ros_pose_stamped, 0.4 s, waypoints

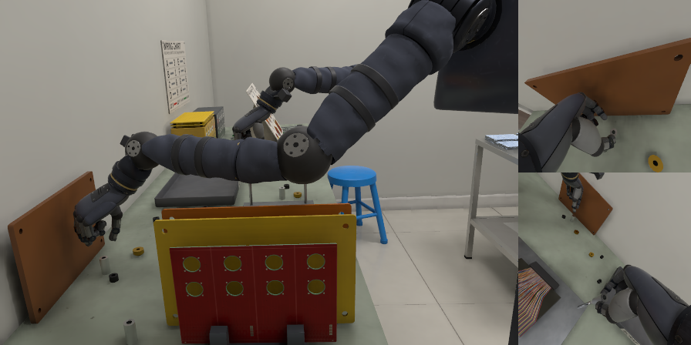R 586 156 159, 0 0 -100, 64 77 0, 4, tips 16 34 124, 16 61 125, 6 45 62, -10 43 55, -22 42 51. L 612 600 83, 23 -11 -97, -44 -90 0, 18, tips 15 -23 124, 16 -70 125, 6 -44 74, -10 -40 66, -21 -39 60. Base. Camera -166 980 448, 63 -72 -29, -76 -65 -5
right_pose: {position: {x: 0.5863, y: 0.1561, z: 0.1590}, orientation: {x: 0.340, y: 0.940, z: 0.000, w: 0.000}}
right_gripper: {position: 0.0037}
right_thumb: {thumb_x: 0.0157, thumb_y: 0.0343, thumb_z: 0.1240}
right_index: {index_x: 0.0158, index_y: 0.0610, index_z: 0.1249}
right_middle: {middle_x: 0.0065, middle_y: 0.0451, middle_z: 0.0621}
right_ring: {ring_x: -0.0103, ring_y: 0.0432, ring_z: 0.0555}
right_little: {little_x: -0.0221, little_y: 0.0422, little_z: 0.0505}
left_pose: {position: {x: 0.6119, y: 0.6004, z: 0.0833}, orientation: {x: 0.967, y: -0.221, z: 0.126, w: 0.029}}
left_gripper: {position: 0.0184}
left_thumb: {thumb_x: 0.0151, thumb_y: -0.0234, thumb_z: 0.1242}
left_index: {index_x: 0.0156, index_y: -0.0701, index_z: 0.1250}
left_middle: {middle_x: 0.0061, middle_y: -0.0436, middle_z: 0.0745}
left_ring: {ring_x: -0.0100, ring_y: -0.0401, ring_z: 0.0663}
left_little: {little_x: -0.0213, little_y: -0.0393, little_z: 0.0598}
base: {forward: 0.0000, left: 0.0000, turn_left: 0.000}

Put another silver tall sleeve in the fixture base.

right_pose: {position: {x: 0.5860, y: 0.1577, z: 0.1555}, orientation: {x: 0.344, y: 0.939, z: -0.003, w: -0.004}}
right_gripper: {position: 0.0000}
right_thumb: {thumb_x: 0.0162, thumb_y: 0.0455, thumb_z: 0.1207}
right_index: {index_x: 0.0176, index_y: 0.0492, index_z: 0.1210}
right_ring: {ring_x: -0.0106, ring_y: 0.0435, ring_z: 0.0554}
right_little: {little_x: -0.0217, little_y: 0.0422, little_z: 0.0504}
left_pose: {position: {x: 0.6131, y: 0.6010, z: 0.0449}, orientation: {x: 0.967, y: -0.222, z: 0.126, w: 0.029}}
left_gripper: {position: 0.0182}
left_thumb: {thumb_x: 0.0152, thumb_y: -0.0232, thumb_z: 0.1243}
left_index: {index_x: 0.0155, index_y: -0.0702, index_z: 0.1250}
left_middle: {middle_x: 0.0061, middle_y: -0.0436, middle_z: 0.0746}
left_ring: {ring_x: -0.0101, ring_y: -0.0401, ring_z: 0.0666}
left_little: {little_x: -0.0210, little_y: -0.0393, little_z: 0.0601}
